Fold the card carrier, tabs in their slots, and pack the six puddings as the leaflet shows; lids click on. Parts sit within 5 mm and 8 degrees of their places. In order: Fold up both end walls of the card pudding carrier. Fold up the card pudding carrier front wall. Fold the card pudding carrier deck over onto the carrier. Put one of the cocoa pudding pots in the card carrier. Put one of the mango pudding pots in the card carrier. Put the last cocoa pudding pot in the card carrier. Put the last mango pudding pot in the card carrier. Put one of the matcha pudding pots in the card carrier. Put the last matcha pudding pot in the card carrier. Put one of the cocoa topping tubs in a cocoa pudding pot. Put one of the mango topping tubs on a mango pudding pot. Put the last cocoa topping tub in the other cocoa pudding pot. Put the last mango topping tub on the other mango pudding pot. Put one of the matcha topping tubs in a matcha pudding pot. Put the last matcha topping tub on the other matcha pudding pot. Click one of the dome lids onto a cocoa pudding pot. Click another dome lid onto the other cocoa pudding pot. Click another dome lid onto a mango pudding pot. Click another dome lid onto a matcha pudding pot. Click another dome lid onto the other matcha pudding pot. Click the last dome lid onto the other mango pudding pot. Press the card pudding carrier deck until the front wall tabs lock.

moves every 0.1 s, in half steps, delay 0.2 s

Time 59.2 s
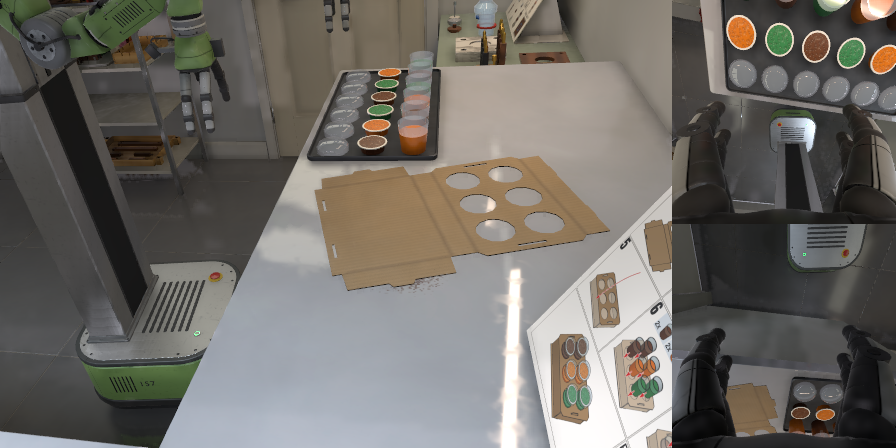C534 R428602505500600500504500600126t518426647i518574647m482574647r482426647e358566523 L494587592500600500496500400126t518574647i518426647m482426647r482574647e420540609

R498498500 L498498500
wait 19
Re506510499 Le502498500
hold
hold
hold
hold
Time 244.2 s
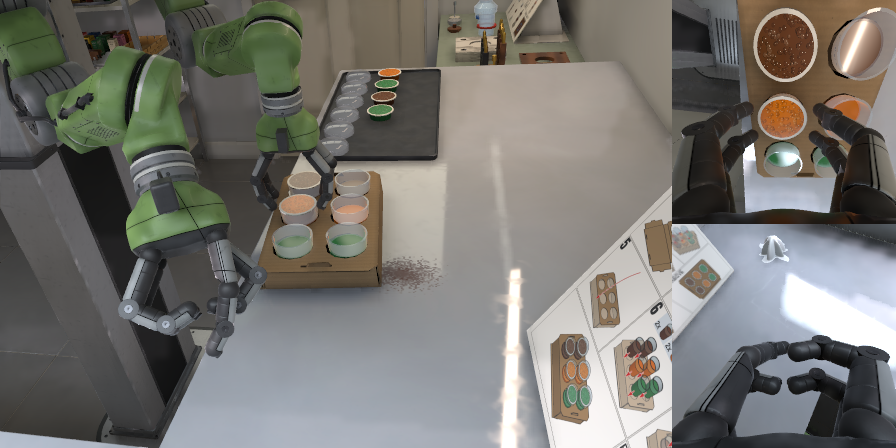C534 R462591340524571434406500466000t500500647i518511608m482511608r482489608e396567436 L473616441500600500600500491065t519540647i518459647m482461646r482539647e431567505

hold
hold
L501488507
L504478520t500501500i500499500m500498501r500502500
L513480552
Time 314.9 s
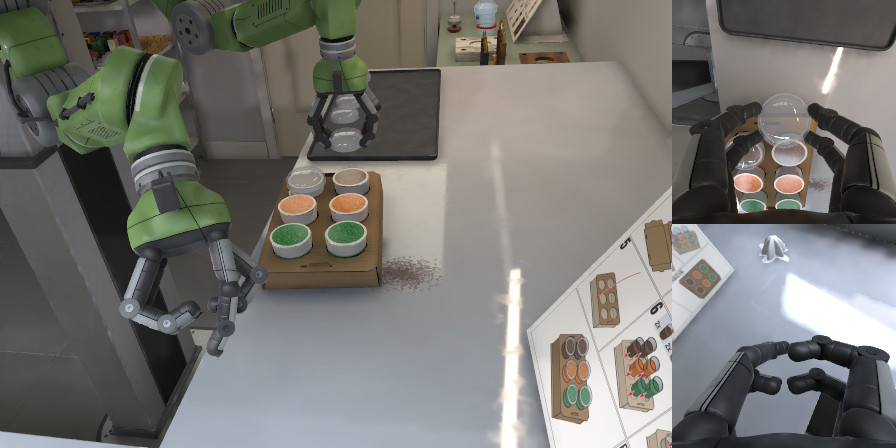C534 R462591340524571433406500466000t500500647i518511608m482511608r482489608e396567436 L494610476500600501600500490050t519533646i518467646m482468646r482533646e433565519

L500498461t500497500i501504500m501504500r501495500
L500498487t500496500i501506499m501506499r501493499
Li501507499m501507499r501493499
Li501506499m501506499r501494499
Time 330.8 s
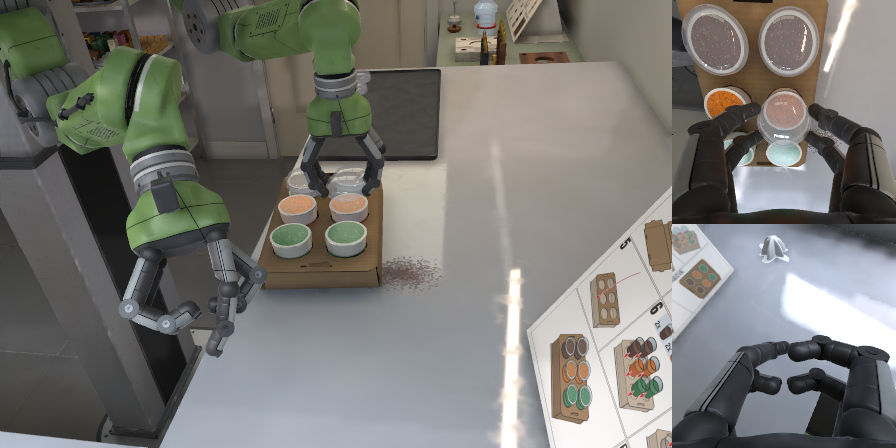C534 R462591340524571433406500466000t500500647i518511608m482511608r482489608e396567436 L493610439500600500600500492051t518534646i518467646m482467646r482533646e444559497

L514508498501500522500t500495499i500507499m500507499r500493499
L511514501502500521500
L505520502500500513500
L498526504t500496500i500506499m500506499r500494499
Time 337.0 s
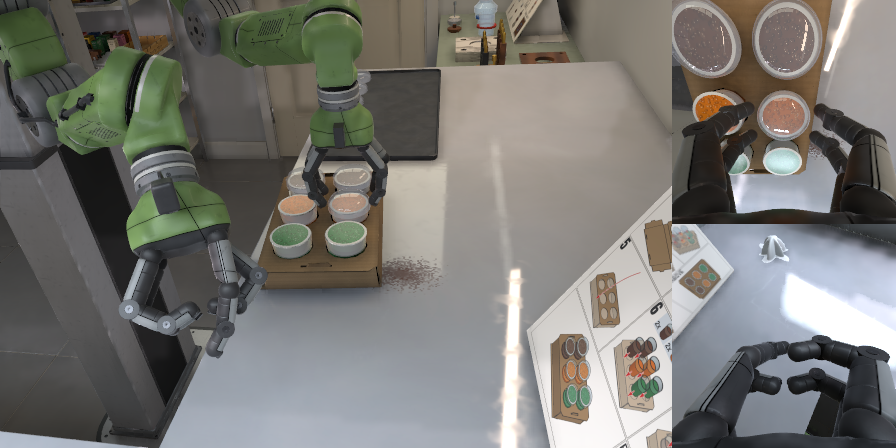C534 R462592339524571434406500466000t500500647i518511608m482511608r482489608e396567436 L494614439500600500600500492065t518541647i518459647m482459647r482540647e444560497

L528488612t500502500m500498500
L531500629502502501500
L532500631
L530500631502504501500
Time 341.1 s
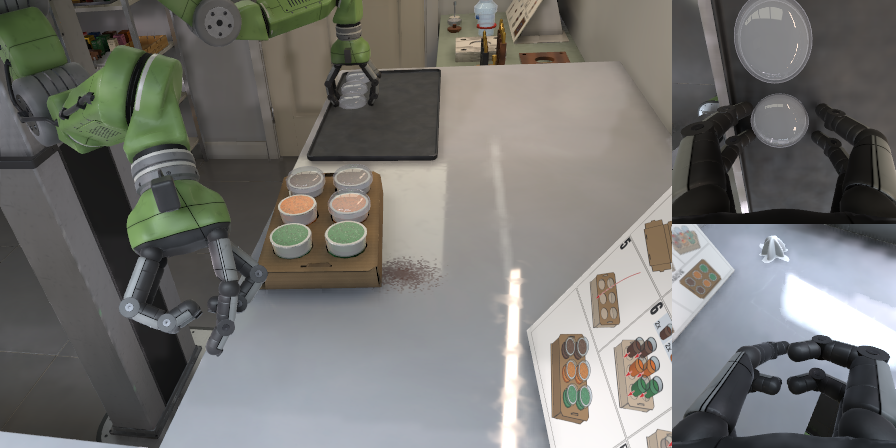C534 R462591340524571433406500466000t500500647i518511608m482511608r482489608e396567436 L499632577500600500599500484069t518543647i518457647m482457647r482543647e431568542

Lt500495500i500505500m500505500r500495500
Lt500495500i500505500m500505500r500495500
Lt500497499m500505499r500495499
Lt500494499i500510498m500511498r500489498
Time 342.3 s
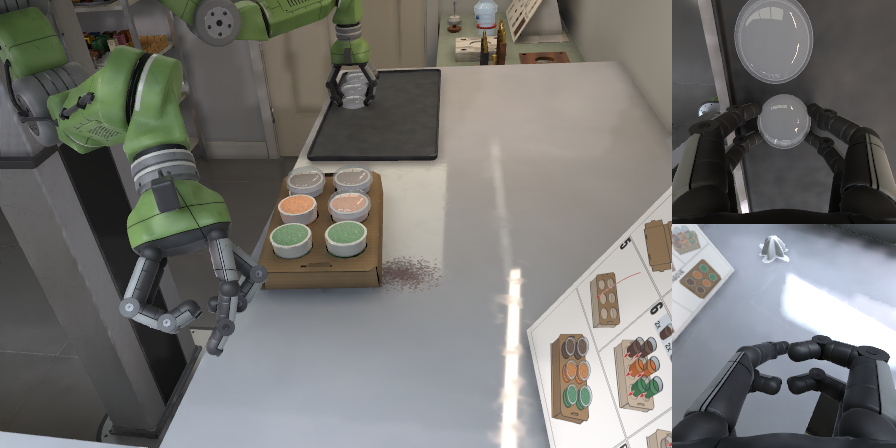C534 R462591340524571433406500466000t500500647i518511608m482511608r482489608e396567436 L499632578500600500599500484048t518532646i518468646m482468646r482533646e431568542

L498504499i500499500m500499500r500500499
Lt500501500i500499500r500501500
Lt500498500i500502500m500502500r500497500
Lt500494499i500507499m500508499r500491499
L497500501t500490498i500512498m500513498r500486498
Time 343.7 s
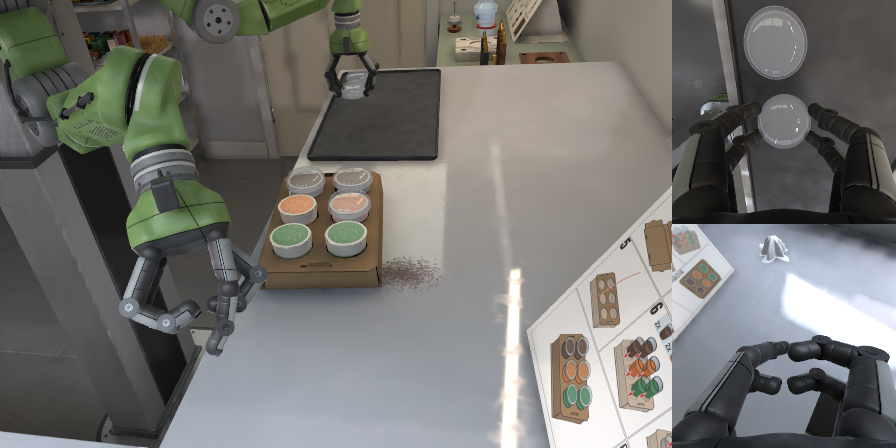C534 R462591340524571433406500466000t500500647i518511608m482511608r482489608e396567436 L499625577500600500599500484051t519534646i518467646m482466646r482534646e431567542

L498488499t500491499i500512498m500513498r500487498
L498470499t500492499i500511498m500511498r500488498
L500460480t500495499i500508498m500509498r500491498
L502458444t500498499i500505499m500505499r500495499
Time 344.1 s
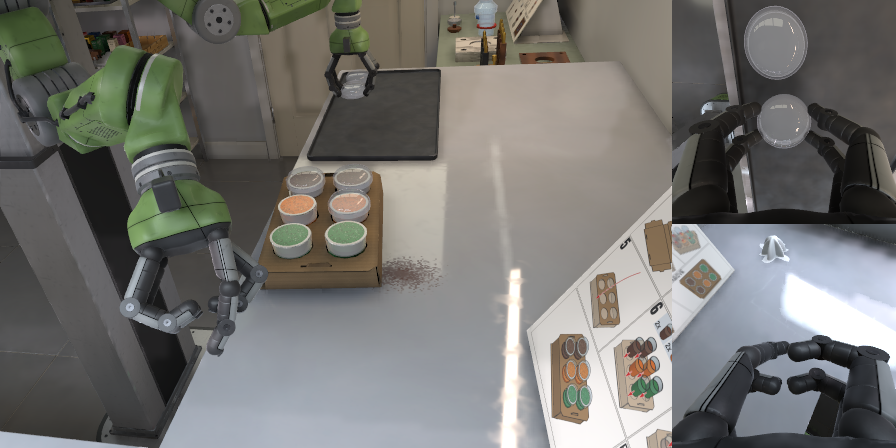C534 R462591340524571433406500466000t500500647i518511608m482511608r482489608e396567435 L499625577500600500599500484049t519533646i518467646m482467646r482533646e431567542

L504468409t499500500i500502500m500502500r500498500
L508478387t500501500i501500500m500501500r500499500
L509488374i500499500m500499500r501500500
L509490370497498501500
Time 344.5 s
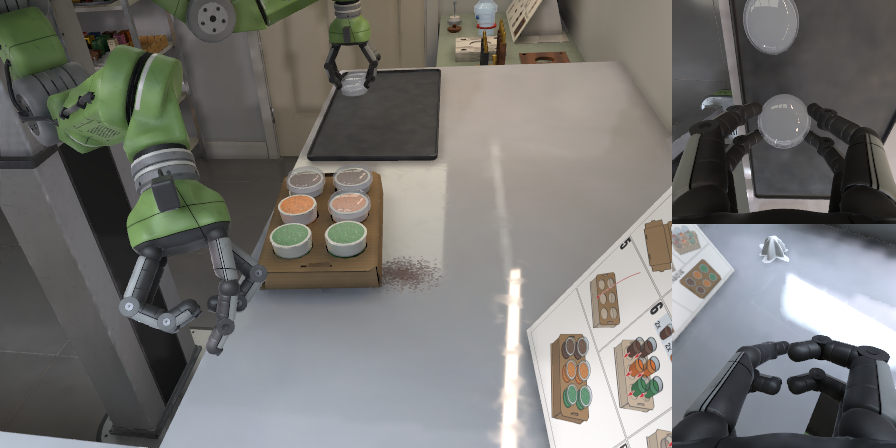C534 R462591340524571433406500466000t500500647i518511608m482511608r482489608e396567436 L500617567500600501599500484049t519533646i518468646m482467646r482533646e429566539

L504492370t500497499i500503499m500503499r500496499
L498492369498498499500t500495499i500508499m500508499r500492499
L489492370498498499500t499493499i500510498m500511498r500489498
L480492372r500490498
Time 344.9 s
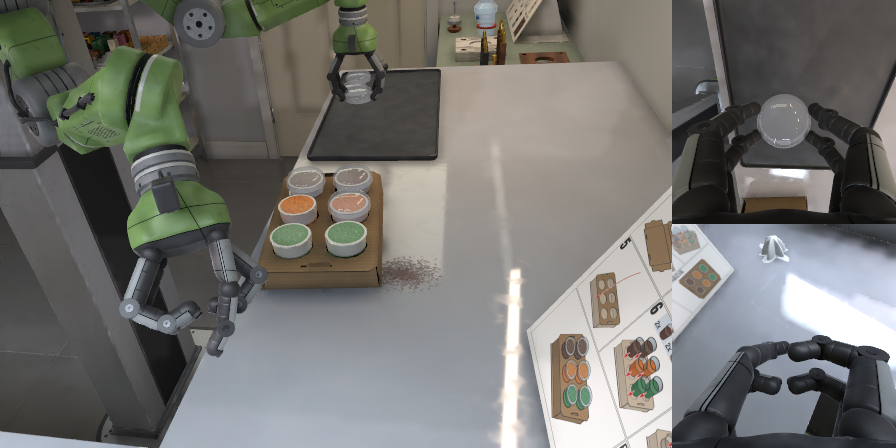C534 R462591340524571433406500466000t500500647i518511608m482511608r482489608e396567435 L502615541500600501599500485051t519534646i518466646m482466646r482534646e427566534

L470490374497498501500t500495499i500507499m500508499r500492498
L463492375497498501500t500497499i500505499m500506499r500494499
L456492376t500499500i500502500m500503500r500497500
L449492380497498501500t500501500i500501500m500501500r500499500
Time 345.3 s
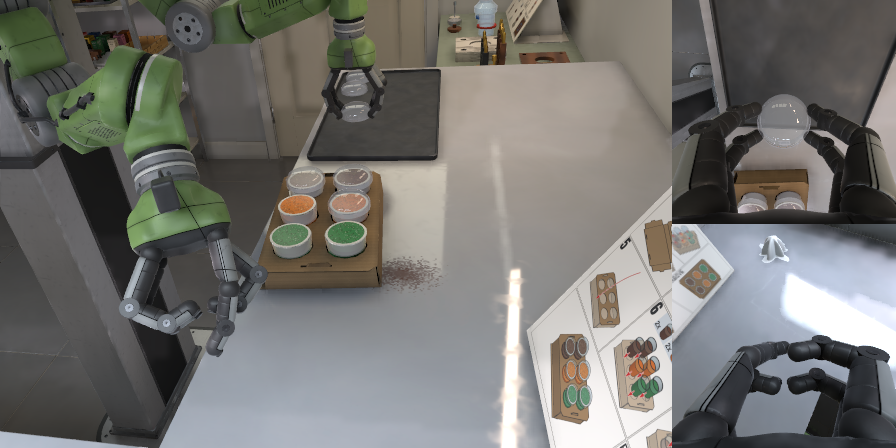C534 R462591340524571433406500466000t500500647i518511608m482511608r482489608e396567436 L499613514500600501599500486049t518532646i518468646m482467646r482533646e425567530

L444492382
L444492382t500499500m500502500r500497500
L447492381497498501500t500496499i500504499m500505499r500494499
L452494379t500493499i500508499m500509498r500490498
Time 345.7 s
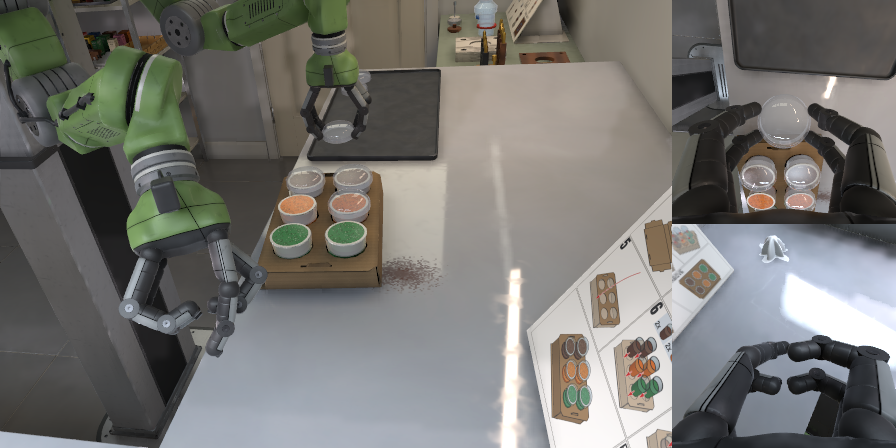C534 R462591340524571433406500466000t500500647i518511608m482511608r482489608e396567436 L489612489500600501599500487051t519534646i518467646m482466646r482534646e424567526

L460494376497498501500
L465496374498498499500t500495500r500492499
L471498372498498499500t500497500i501506499m501506499r501494499
L473498371497498501500t500499500i501503500m501504500r501496500
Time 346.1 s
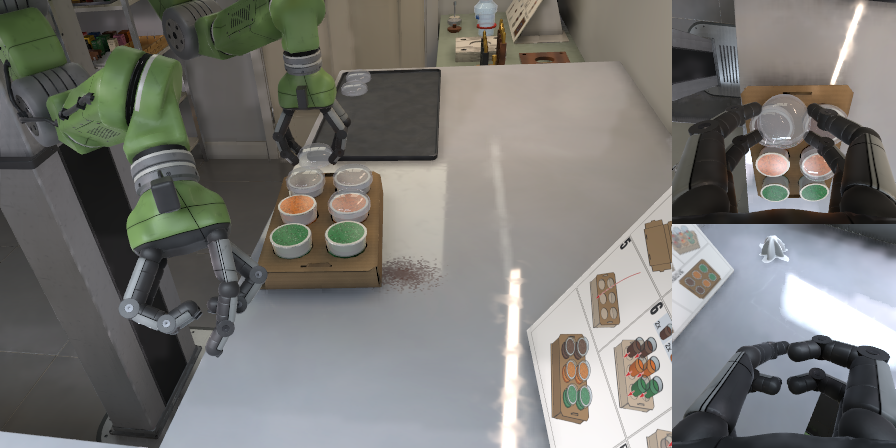C534 R462591340524571433406500466000t500500647i518511608m482511608r482489608e396567435 L480611467500600501599500488049t519533646i518467646m482467646r482533646e428567517

L476496375496496500500t499500500i501501500m501501500r501498500
L476496379t499501500i501500500m501500500r501499500
L479498398i501499500m501499500r501500500
L485498427t500499500i501500500m501501500r501499500
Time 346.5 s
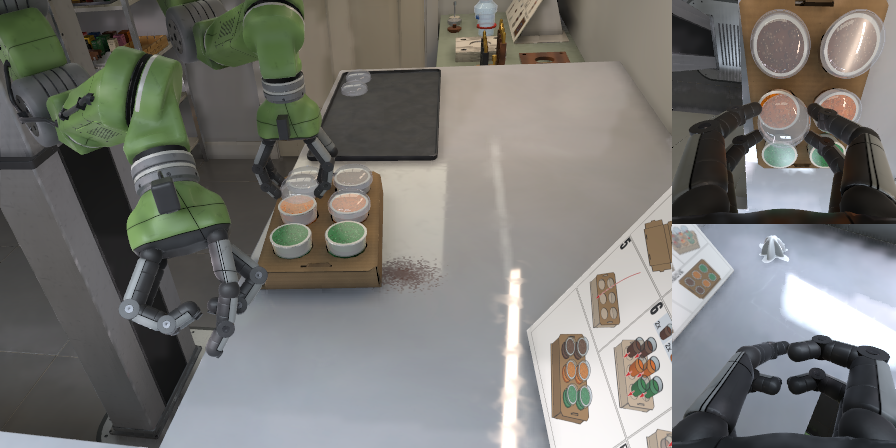C534 R462591340524571433406500466000t500500647i518511608m482511608r482489608e396567436 L475610441500600502599500490049t519533646i518467646m482467646r482533646e434563501

L492498459497498501500t500496499i501505499m501505499r501495499
Lt500494499i501509499m501510499r501491499
Lr501491498
L499498502m501508499
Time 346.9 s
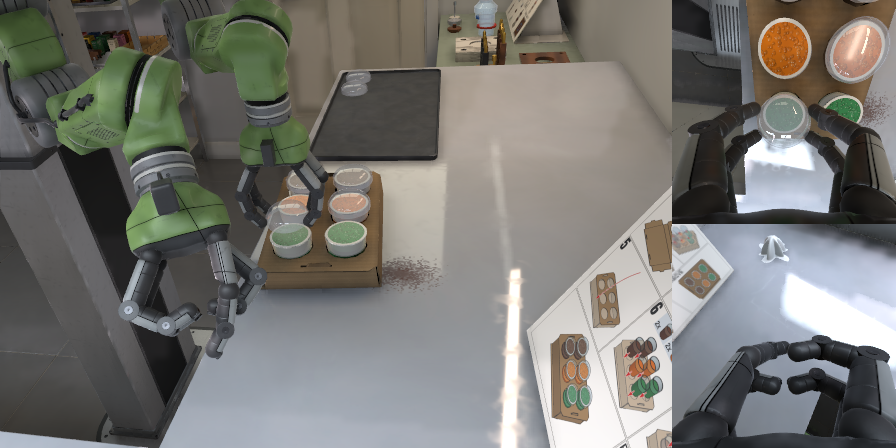C534 R462592339524571434406500466000t500500647i518511608m482511608r482489608e396567436 L471610421500600501600500491051t518534646i518466646m482466646r482534646e436558489

L499498502498500499500t500496499i501505499m501506499r501494499
L496500500499500493500t500499500i501502500m501502500r501497500
L490502502499500484500t500501500i501500500m501501500r501499500
L484506501497500477500i500499500m501500500r501500500
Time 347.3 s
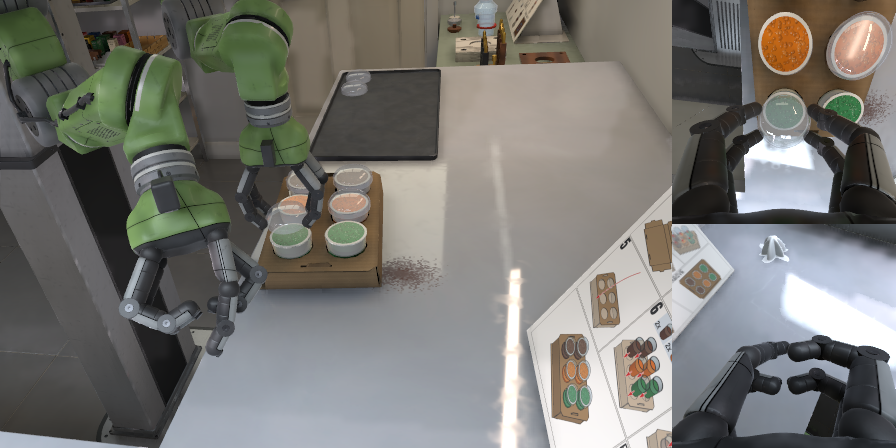C534 R462591340524571433406500466000t500500647i518511608m482511608r482489608e396567436 L471610420500600500600500492049t518533646i518468646m482467646r482533646e436558488

L483512503497500477500
L488520503498500481500t500497499i500503499m500503499r500496499
L495526502t500493499i500509498m500509498r500491498
L504524502t500492499i500512498m500512498r500488498
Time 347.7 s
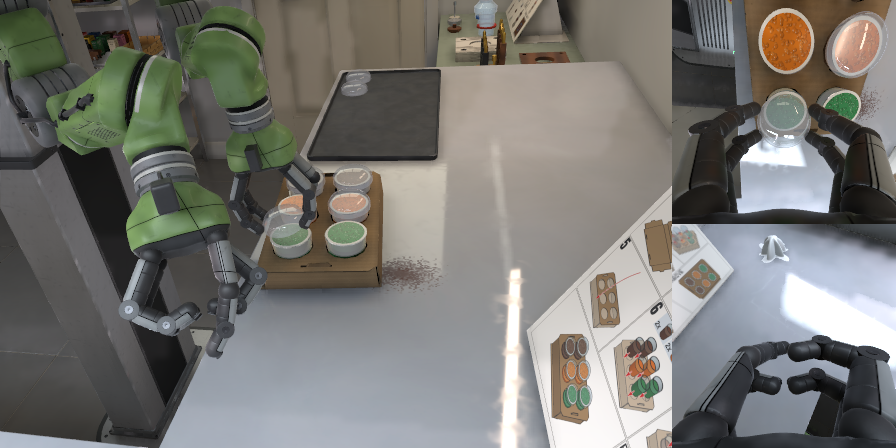C534 R462592339524571434406500466000t500500647i518511608m482511608r482489608e396567436 L469612420513599499599487492052t518534646i518466647m482466647r482534646e431561491

L511514501
L511504501501500503500
L506500501501500507500t500493499i500511498m500511498r500489498
L504500502500500513500m500510498
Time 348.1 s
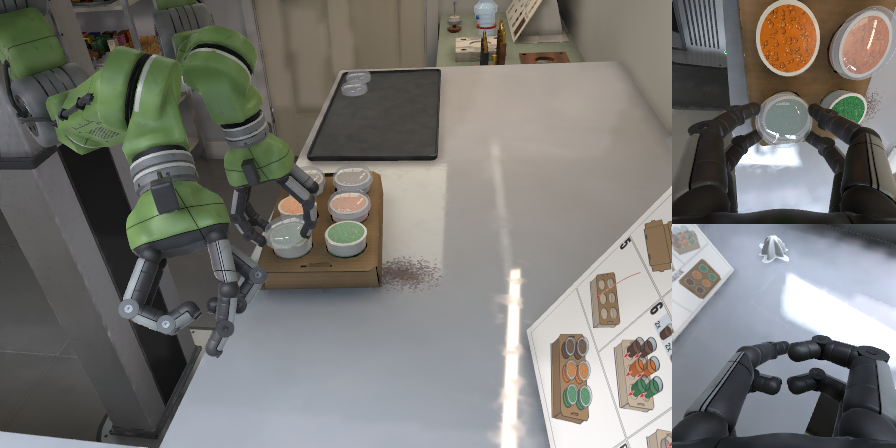C534 R462591340524571434406500466000t500500647i518511608m482511608r482489608e396567436 L470616420517598498598483492052t519534646i518466646m482466646r482534646e430563492

L504502502500500520500i501510498
L505504502500500520500i501511498
L503506503501500516500m501511498
L499506502502500510500t499492498i501513498m501512498r501488498
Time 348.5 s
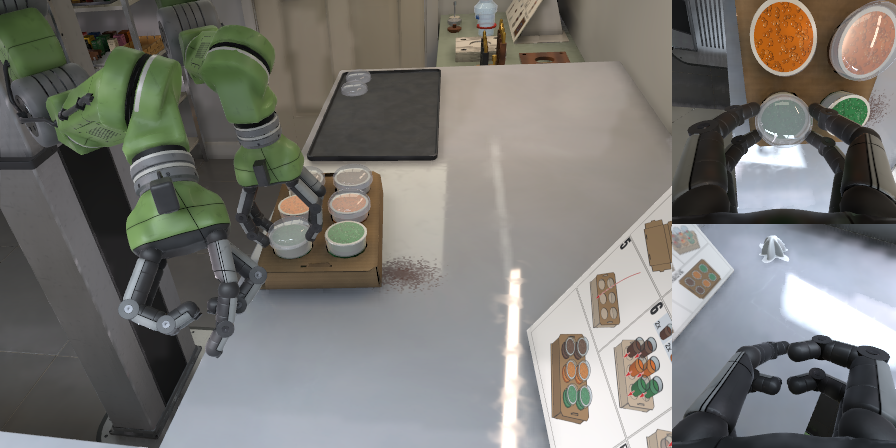C534 R462591340524571434406500466000t500500647i518511608m482511608r482489608e396567436 L471617420508600499599492492052t519534646i518466646m482465646r482534646e433561490

L497506501i501513498m501513498r501487498
L497506503i501513498m501513498
L496506505t499491498i501514497r501486497
Lt499490498i501515497m501515497r501485497
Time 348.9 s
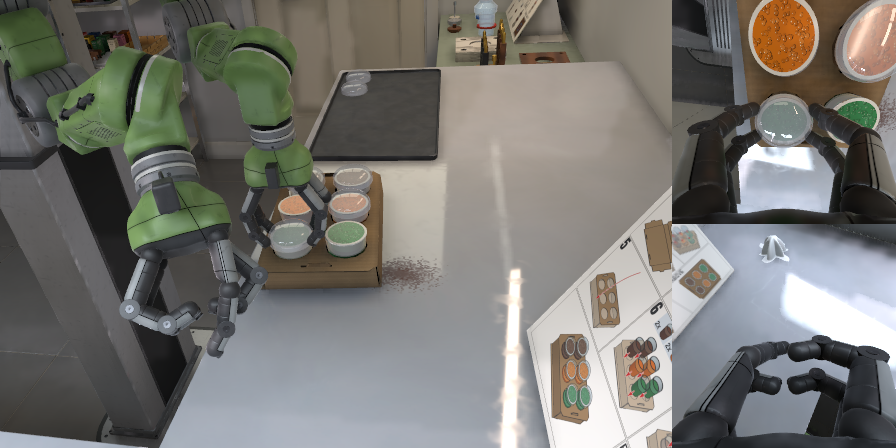C534 R462592340524571434406500466000t500500647i518511608m482511608r482489608e396567436 L471618420500600500600500492052t519534646i518465646m482465646r482534646e436559488

Li501515497m501515497r501484497
Li501515497m501515497r501484497
Lt499482496i501524494m501524494r501474493
L497508503t499476493i501534489m501533489r501465488
L498510504t499475493i501534489m501534489r501464488
L498514505i501535489m501534489r501465488
L496518505i501535489m501534489r501465488
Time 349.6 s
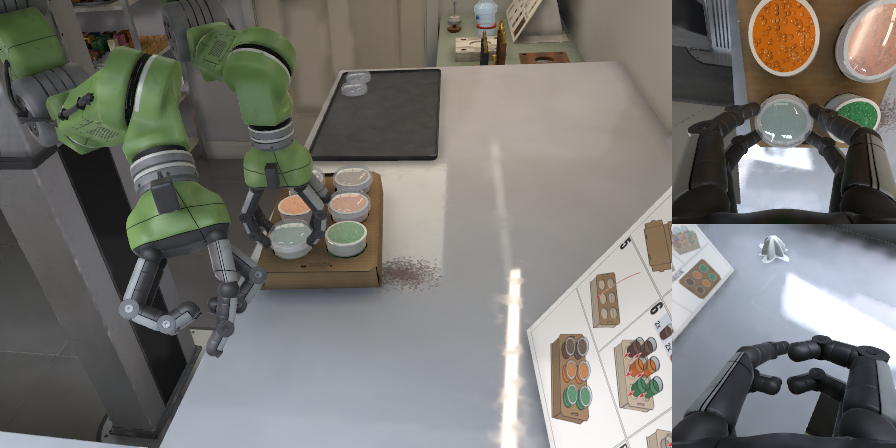C534 R462591340524571434406500466000t500500647i518511608m482511608r482489608e396567436 L471618420501600500600499492051t519534646i518466646m482466646r482534646e436559488

L496522505
L496526505
L496530505
L496530505
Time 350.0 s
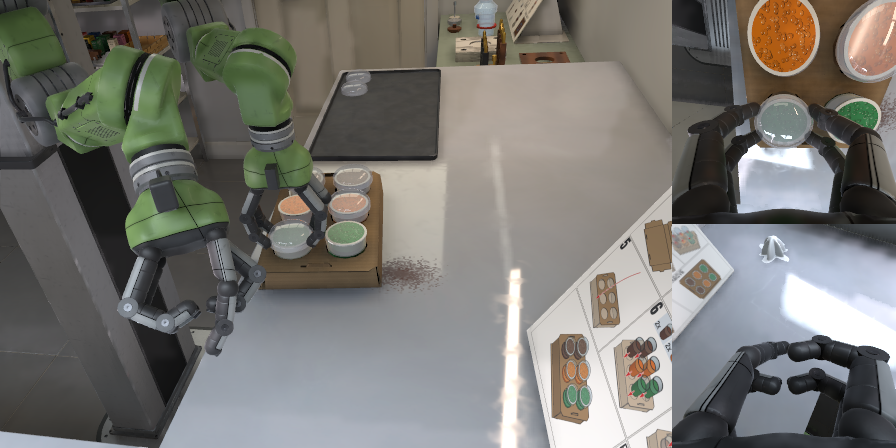C534 R462591340524571433406500466000t500500647i518511608m482511608r482489608e396567435 L471619420501600500600499492051t519533646i518466646m482466646r482533646e436559488

L496530505
L496526505
L496518505
L496510505t500488497i500518496m500518496r500482496
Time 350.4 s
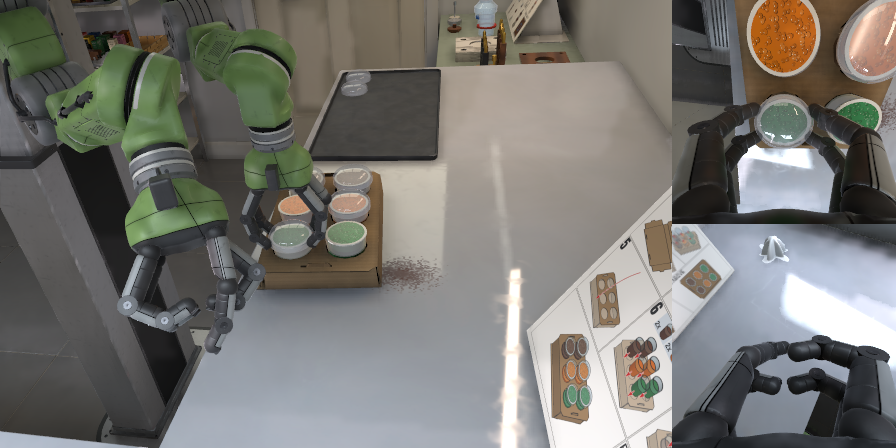C534 R462591340524571433406500466000t500500647i518511608m482511608r482489608e396567436 L471619420501600499600499492051t519533646i518466646m482467645r482533646e436559488

L496504505t500499500i500501500m500501500r500499500
L496498505t500499500
L496494505t499500501i500501501m500501501r500499501
L497492503t499494499i500509499m500509499r500491499
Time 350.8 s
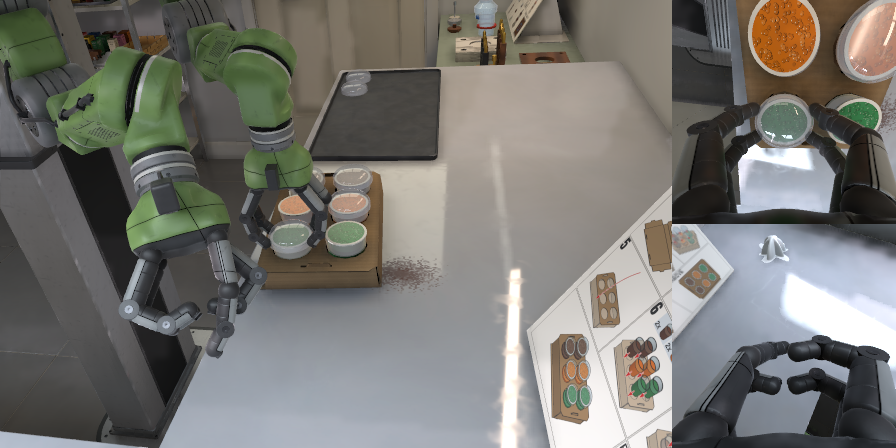C534 R462592339524571434406500466000t500500647i518511608m482511608r482489608e396567435 L471619420500600500600500492053t519535646i518465646m482465646r482535646e436559488

L498488504t499487498i500519497m500519497r500481497
L498488504t499481496i500527493m500527493r500473493
Lt499483496i500525494m500525494r500475494
L499496502t499486497i500520495m500520495r500479495
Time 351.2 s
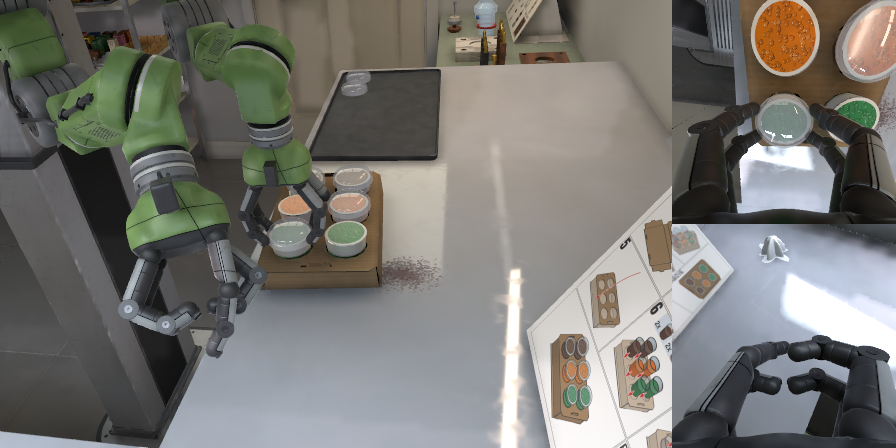C534 R462591339524571434406500466000t500500647i518511608m482511608r482489608e396567436 L471617420500600500600500492052t519534646i518466646m482466646r482535646e436559489

Lt499489498i500516497m500516497r500484497
Lt500491499i500513498m500513498r500487498
Lt500492499i500511498m500511498r500489498
L499500502t500493499i500510498m500510498r500490498
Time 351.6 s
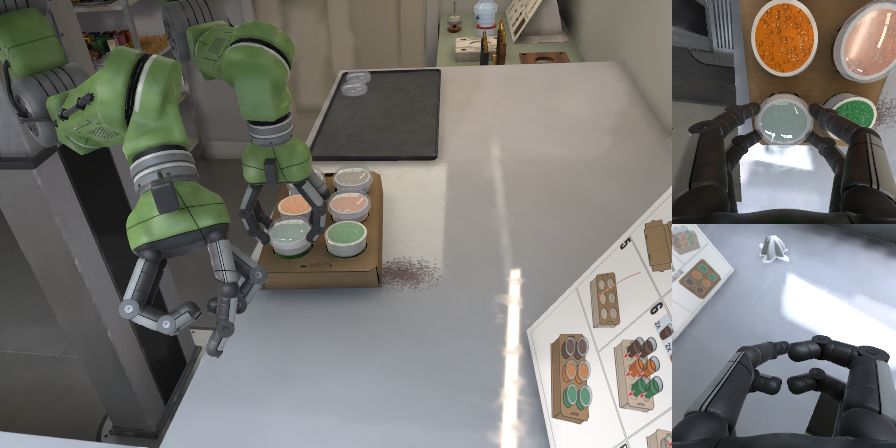C534 R462591340524571434406500466000t500500647i518511608m482511608r482489608e396567436 L471617420500600500600500492052t519534646i518466646m482466646r482535646e436559489

L501504503
L501508503t499494499i500509499m500509499r500491499
L501508503
L501504503t500496499i500505499m500505499r500495499
L499502502t500499500i500501500m500501500r500499500
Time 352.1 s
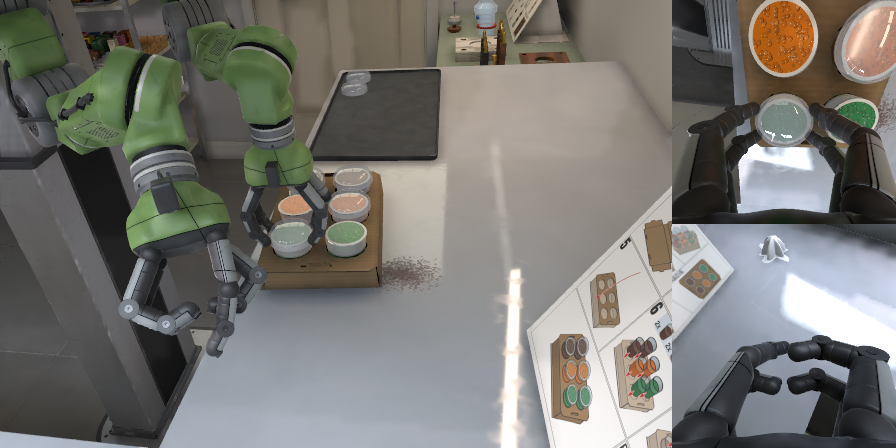C534 R462591340524571434406500466000t500500647i518511608m482511608r482489608e396567436 L472618420500600500600500492053t519535647i518465647m482465647r482535647e436559488

Lt500501500i500499500m500499500r500501500
Lt500502500i500499500m500499500r500502500
Lt500503500i500498500m500498500r500502500
Lt500503500i500498500m500498500r500503500
Lt500504500i500496500m500496500r500504500
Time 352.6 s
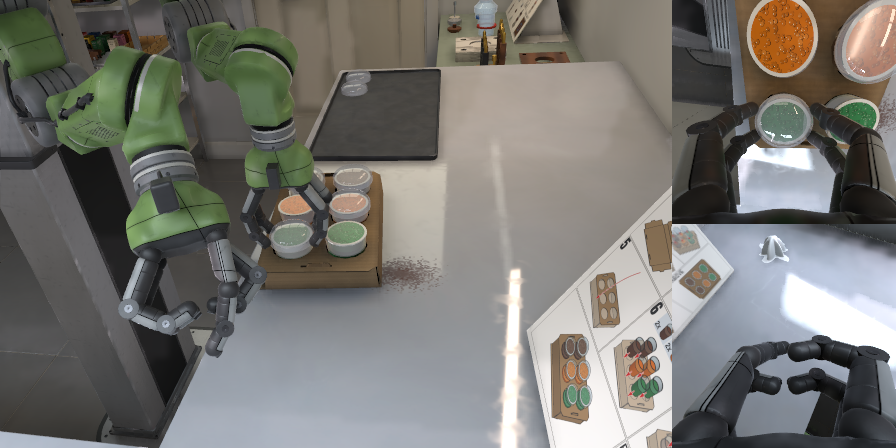C534 R462591340524571434406500466000t500500647i518511608m482511608r482489608e396567436 L472618420500600500600500492057t519536647i518463647m482464647r482537647e436559488

Lt499503500r500503500
hold
hold
hold
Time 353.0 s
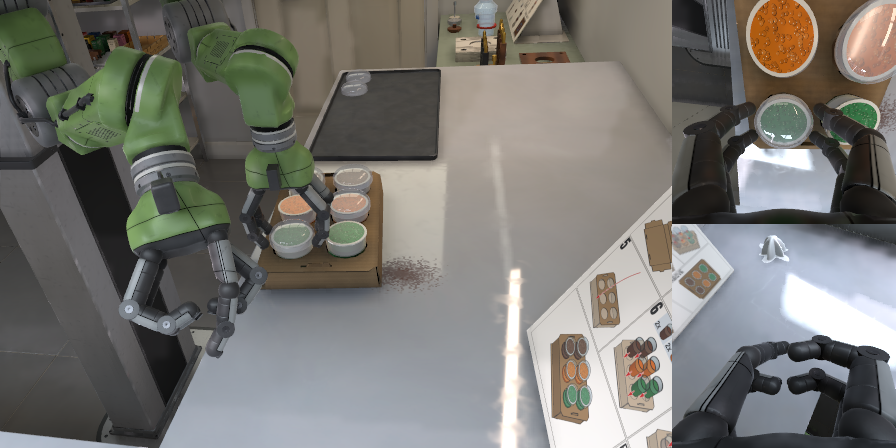C534 R462591340524571434406500466000t500500647i518511608m482511608r482489608e396567436 L472619420500600500600500492064t519540647i518460647m482460647r482540647e436559488

hold
L498502504499500493500
L496506505498500486500
L494508504497500479500
L493508501497500477500
L495510502
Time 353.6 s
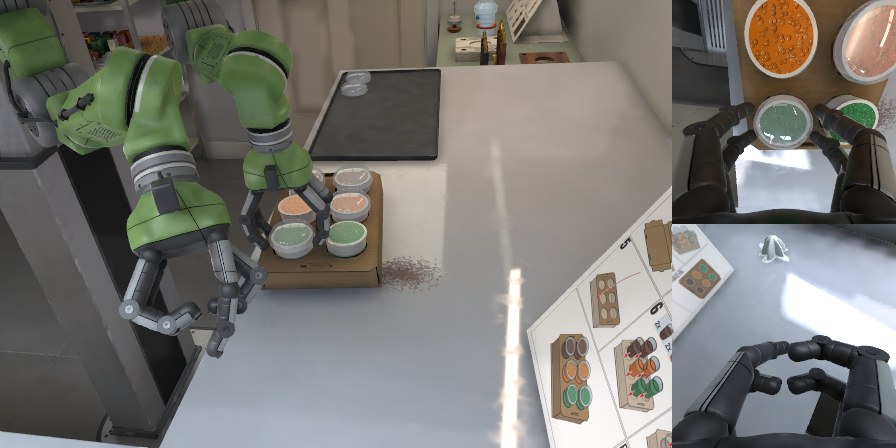C534 R462592339524571434406500466000t500500647i518511608m482511608r482489608e396567436 L472619420503600500600497492065t518541647i518460647m482460647r482540647e434561490

L497512503
L500514504501500498500
L501516503
hold
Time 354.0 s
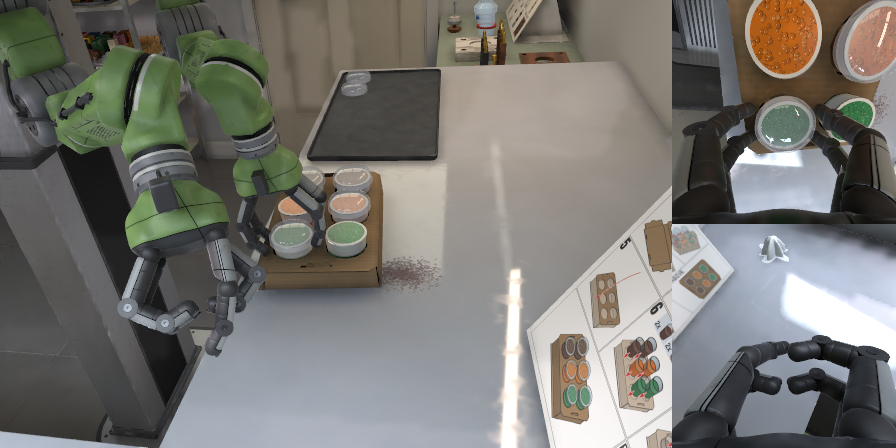C534 R462591340524571433406500466000t500500647i518511608m482511608r482489608e396567436 L471621420515599499599485492064t518541647i518460646m482460646r482540647e431563491

hold
L500508504m500498501
L500500504500500500500
L503492503501500507500i500498501
